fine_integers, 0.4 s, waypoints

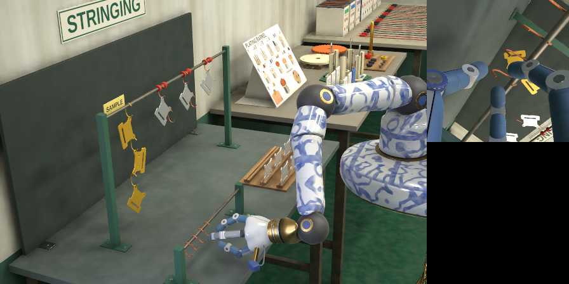R 423 505 65, 95 0 -31, 31 1 95, 26, tips 0 -21 147, 18 11 146, -18 11 147. Base. Camera -136 1674 855, 40 -83 -38, -91 -42 -4
42319,50523,6487,14272,14408,10320,2639,0,-2120,14652,1814,1070,14637,-1847,1066,14677,0,0,0

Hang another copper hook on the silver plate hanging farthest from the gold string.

42835,50095,6250,14162,14543,10318,2294,0,-1820,14652,1614,970,14637,-1547,866,14677,-18,2,0
